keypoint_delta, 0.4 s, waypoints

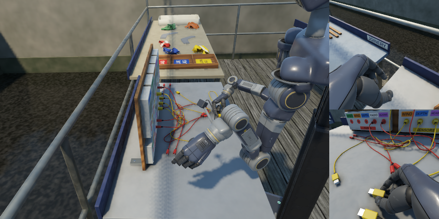R 315 796 1211, 1 75 -67, -100 -4 -6, 4, tips 18 33 125, 16 60 126, 6 43 74, -10 40 66, -21 39 59. L 27 567 595, -52 79 33, 58 3 81, 15, tips 15 -26 124, 15 -68 126, 6 -44 74, -10 -40 66, -21 -39 59. Base. Camera 809, -2 53 85, 100 3 0

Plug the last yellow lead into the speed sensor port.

R496471506490500498499500500t500522491i504478491m500500495r500500495l501501495 L500500500497500497502500504t500500500i500500500m500500500r500500499l499500499 B500500500
